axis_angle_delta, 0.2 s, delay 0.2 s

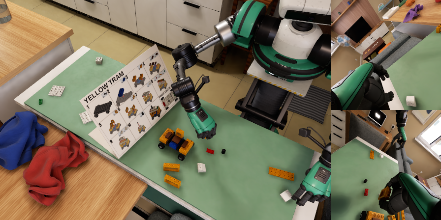R 547 -135 158, -3 1 -100, 21 98 0, 15, tips 15 25 124, 15 66 125, 7 45 63, -10 42 56, -22 41 51. L 582 235 163, 0 -1 -100, -100 6 0, 39, tips 15 -20 125, 24 -74 126, 6 -74 126, -10 -40 66, -21 -39 59. Base. Camera 1104 48 1017, -52 -34 -78, -54 84 0

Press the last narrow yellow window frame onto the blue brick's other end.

right position: 5.0 -8.4 -1.3; rotation: -0.04 0.03 1.00 9.2; gripper: 0.0; thumb: 0.2 2.2 -0.6; index: 0.3 -2.1 -0.7; middle: 0.0 -0.1 0.0; ring: 0.0 0.0 0.0; little: 0.1 -0.1 0.0
left position: 0.0 0.0 0.0; gripper: 3.9; thumb: 0.0 -0.1 -0.1; index: 0.0 0.0 0.0; middle: 0.0 0.0 -0.1; ring: 0.0 0.0 0.0; little: 0.0 0.0 0.0
base: 0.0 0.0 0.0
